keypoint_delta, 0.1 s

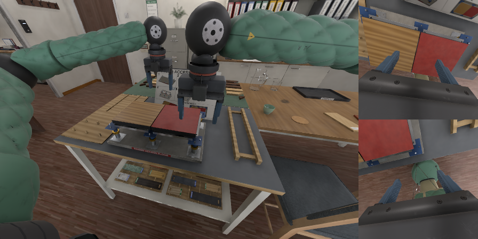R 56 212 296, 0 100 0, 97 0 -24, 90. L -88 212 545, 0 100 0, 97 0 -24, 90. Base. Camera 454, 0 60 80, 100 0 0

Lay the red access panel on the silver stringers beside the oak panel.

R501500499 L502500499 B500500500
